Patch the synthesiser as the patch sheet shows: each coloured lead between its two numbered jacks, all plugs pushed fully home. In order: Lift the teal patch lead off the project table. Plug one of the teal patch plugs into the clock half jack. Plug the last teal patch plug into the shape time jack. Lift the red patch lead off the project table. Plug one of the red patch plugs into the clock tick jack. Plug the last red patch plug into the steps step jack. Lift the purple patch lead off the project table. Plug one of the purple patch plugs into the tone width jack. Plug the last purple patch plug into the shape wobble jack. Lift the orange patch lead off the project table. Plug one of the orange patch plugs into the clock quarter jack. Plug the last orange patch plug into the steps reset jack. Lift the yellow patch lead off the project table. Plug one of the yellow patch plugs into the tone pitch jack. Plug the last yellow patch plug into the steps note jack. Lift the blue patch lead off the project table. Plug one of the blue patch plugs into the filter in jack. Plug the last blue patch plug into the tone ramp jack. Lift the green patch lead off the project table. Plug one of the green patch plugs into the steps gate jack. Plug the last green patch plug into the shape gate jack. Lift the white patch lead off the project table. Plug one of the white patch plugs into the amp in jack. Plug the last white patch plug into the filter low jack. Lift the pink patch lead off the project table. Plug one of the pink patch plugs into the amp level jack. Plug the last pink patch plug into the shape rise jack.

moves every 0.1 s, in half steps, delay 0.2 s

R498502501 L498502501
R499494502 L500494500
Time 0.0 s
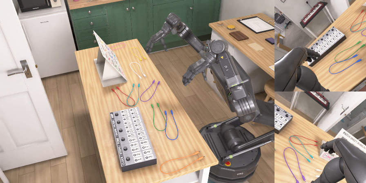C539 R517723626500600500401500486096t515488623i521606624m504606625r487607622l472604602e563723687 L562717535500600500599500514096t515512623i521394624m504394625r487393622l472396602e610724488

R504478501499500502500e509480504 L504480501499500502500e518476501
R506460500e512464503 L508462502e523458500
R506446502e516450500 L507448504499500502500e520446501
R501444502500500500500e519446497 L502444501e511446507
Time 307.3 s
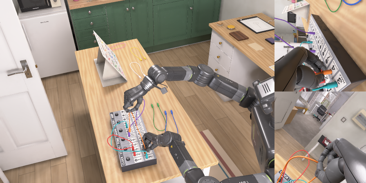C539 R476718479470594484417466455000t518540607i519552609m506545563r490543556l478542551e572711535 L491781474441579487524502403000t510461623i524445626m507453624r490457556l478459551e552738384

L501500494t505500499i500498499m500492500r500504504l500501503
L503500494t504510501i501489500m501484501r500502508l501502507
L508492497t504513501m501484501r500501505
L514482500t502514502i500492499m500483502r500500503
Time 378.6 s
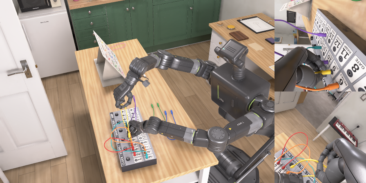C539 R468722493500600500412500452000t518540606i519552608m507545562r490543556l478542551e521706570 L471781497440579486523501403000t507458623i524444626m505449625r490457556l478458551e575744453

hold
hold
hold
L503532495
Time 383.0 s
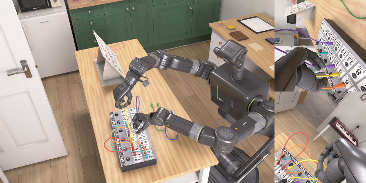C539 R468722493500600500412500452000t518540606i519552608m507545562r490543556l478542551e521705570 L481768497441580486523500403024t515473624i523434625m507434626r490460566l478461559e581734444

L515502501
L514500503
L514502503
L514502503
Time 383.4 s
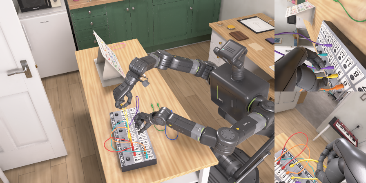C539 R468722493500600500412500452000t518540606i519552608m507545562r490543556l478542551e521705570 L484768498441580486523500403024t515473624i523434625m507434626r490460566l478461559e582734442

L514502503
L514500503
L514502503
L514502503
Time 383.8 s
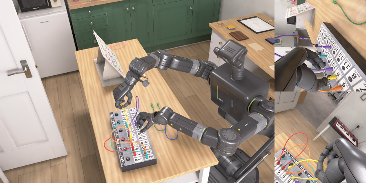C539 R468722493500600500412500452000t518540606i519552608m507545562r490543556l478542551e521705570 L486768499441580486523500403024t515473624i523434625m507434626r490460566l478461559e583733441

L514502503
L514500503502500501500
L514500503
L514500503
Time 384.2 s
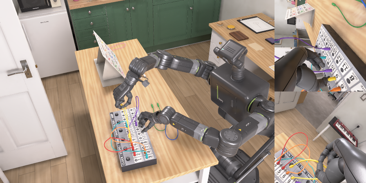C539 R468722493500600500412500452000t518540606i519552608m507545562r490543556l478542551e521705570 L489768499441580486523500403024t515473624i523434625m507434626r490460566l478461559e585733439

L514502503
L514502503e505490496
L514500503
L514500503
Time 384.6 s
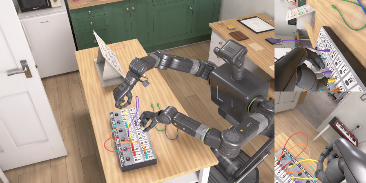C539 R468722493500600500412500452000t518540606i519552608m507545562r490543556l478542551e521705570 L491768500441580486523500403024t515473624i523434625m507434626r490460566l478461559e586733438

L514502503
L514502503
L514500503
L514500503
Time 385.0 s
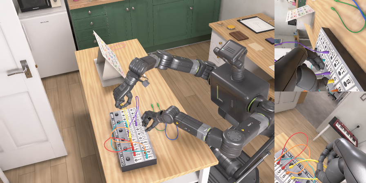C539 R468722493500600500412500452000t518540606i519552608m507545562r490543556l478542551e521705570 L494768501441580486523500403024t515473624i523434625m507434626r490460566l478461559e587731437

L514500503
L514502503
L514502503
L514502503
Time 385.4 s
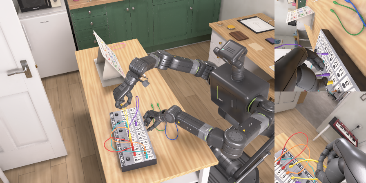C539 R468722493500600500412500452000t518540606i519552608m507545562r490543556l478542551e521705570 L496768501441579486523500403024t515473624i523434625m507434626r490460566l478461559e589731435

L514500503
L514500503
L512500502
L514502503
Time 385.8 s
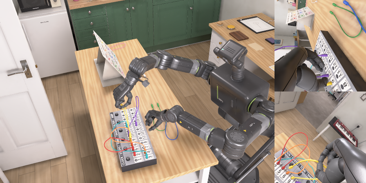C539 R468722493500600500412500452000t518540606i519552608m507545562r490543556l478542551e521705570 L499768502441580486523500403024t515473624i523434625m507434626r490460566l478461559e589730434

L514502503
L514502503
L514502503
L514502503
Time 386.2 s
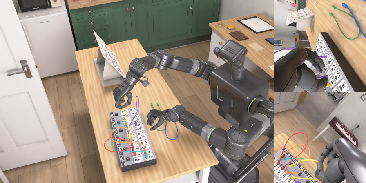C539 R468722493500600500412500452000t518540606i519552608m507545562r490543556l478542551e521705570 L501768502441580486523500403024t515473624i523434625m507434626r490460566l478461559e591730433

L514502503
L513500505
L513500505e506488497
L514500503
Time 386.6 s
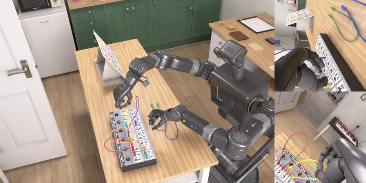C539 R468722493500600500412500452000t518540607i519552608m507545562r490543556l478542551e521705570 L503768503441580486523500403024t515473624i523434625m507434626r490460566l478461559e592729432

L514502503
L514502503
L514502503
L514500503
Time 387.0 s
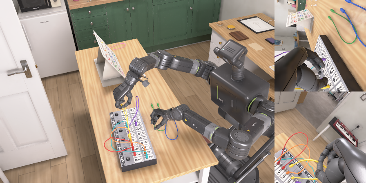C539 R468722493500600500412500452000t518540607i519552608m507545562r490543556l478542551e521705570 L506768504441580486523500403024t515473624i523434625m507434626r490460566l478461559e593728432

L514500503
L513500505
L513502505
L514502503502500501500
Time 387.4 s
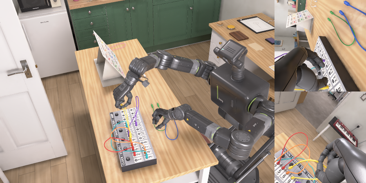C539 R468722493500600500412500452000t518540607i519552608m507545562r490543556l478542551e521705570 L508768504441580486523500403024t515473624i523434625m507434626r490460566l478461559e594727431

L514502503
L514502503
L514500503
L514500503
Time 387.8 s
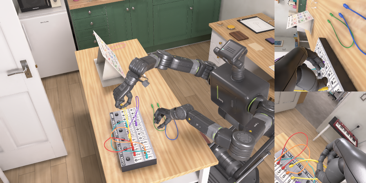C539 R468722493500600500412500452000t518540607i519552608m507545562r490543556l478542551e521705570 L511768505441579487523501403024t515473624i523434625m507434626r490460566l478461559e595727430

L513500505
L513502505
L514502503
L514502503
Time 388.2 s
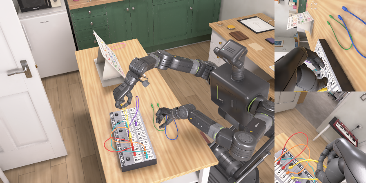C539 R468722493500600500412500452000t518540607i519552608m507545562r490543556l478542551e521705570 L513768506441579487523501403024t515473624i523434625m507434626r490460566l478461559e596727429

L512500502
L514500503
L514502503
L513502505
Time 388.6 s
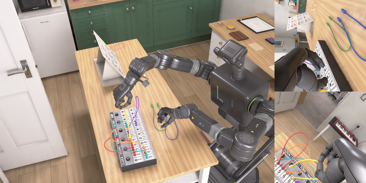C539 R468722493500600500412500452000t518540607i519552608m507545562r490543556l478542551e521705570 L516768506441579487523501403024t515473624i523434625m507434626r490460566l478461559e597727429

L513502505
L514500503
L514500503499500502500
L514502503
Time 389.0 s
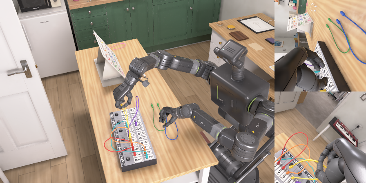C539 R468722493500600500412500452000t518540607i519552608m507545562r490543556l478542551e521705570 L518768507441579487523501403024t515473624i523434625m507434626r490460566l478461559e597727428

L514502503
L512502502
hold
hold
